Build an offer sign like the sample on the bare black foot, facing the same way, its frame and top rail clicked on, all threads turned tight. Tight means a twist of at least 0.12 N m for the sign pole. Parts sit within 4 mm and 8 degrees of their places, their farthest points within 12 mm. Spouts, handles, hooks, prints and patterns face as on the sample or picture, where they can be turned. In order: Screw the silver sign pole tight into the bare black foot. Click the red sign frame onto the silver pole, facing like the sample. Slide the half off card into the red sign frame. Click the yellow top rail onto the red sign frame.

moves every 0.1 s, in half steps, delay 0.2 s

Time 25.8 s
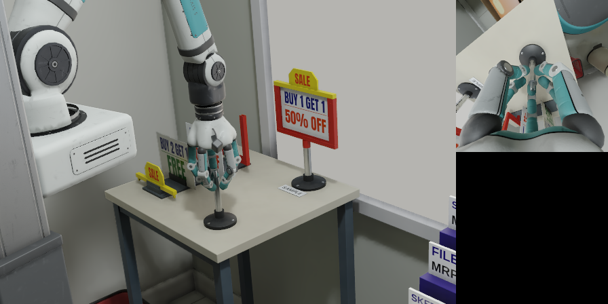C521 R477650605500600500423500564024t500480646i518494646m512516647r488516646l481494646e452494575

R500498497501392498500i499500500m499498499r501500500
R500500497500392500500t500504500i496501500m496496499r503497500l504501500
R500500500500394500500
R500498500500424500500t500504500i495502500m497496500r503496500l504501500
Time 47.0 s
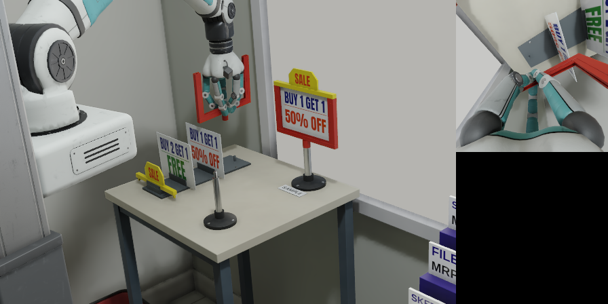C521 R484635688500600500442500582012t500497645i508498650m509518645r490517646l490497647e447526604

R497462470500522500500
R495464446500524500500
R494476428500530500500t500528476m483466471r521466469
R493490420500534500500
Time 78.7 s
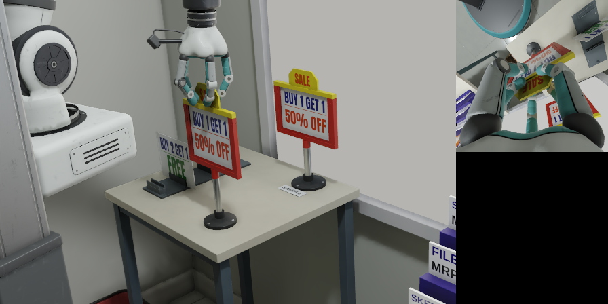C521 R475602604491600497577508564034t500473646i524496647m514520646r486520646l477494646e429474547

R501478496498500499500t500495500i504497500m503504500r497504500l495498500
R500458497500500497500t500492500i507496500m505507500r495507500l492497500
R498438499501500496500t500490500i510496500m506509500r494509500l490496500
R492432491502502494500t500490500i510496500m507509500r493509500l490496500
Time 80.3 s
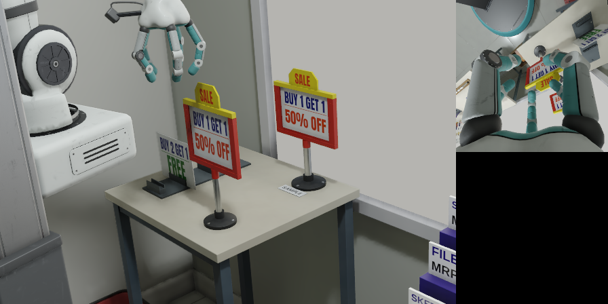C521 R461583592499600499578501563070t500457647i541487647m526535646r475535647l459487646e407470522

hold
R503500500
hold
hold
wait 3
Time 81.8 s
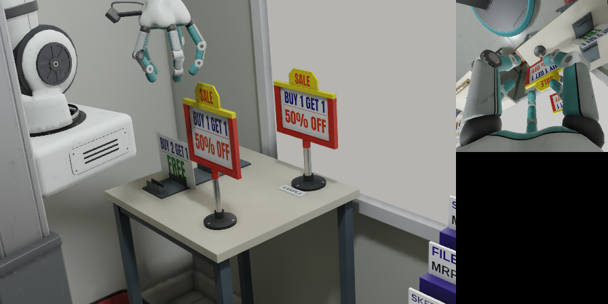C521 R461583592499600499578501563070t500457647i541487647m526535646r475535647l459487646e408470522

done
